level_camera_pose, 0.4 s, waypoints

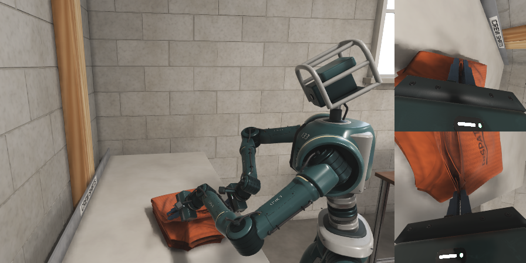R 124 601 1107, -39 74 54, -24 -65 72, 5. L -108 604 1042, -69 64 35, -25 -66 71, 8. Base. Camera 1527, 0 23 97, 100 0 0
R531650527461574554476435572005 L473651510431564535475434571008 B500500500

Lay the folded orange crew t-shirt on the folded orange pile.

R532655524459570559478430568000 L474656508430560538476430567007
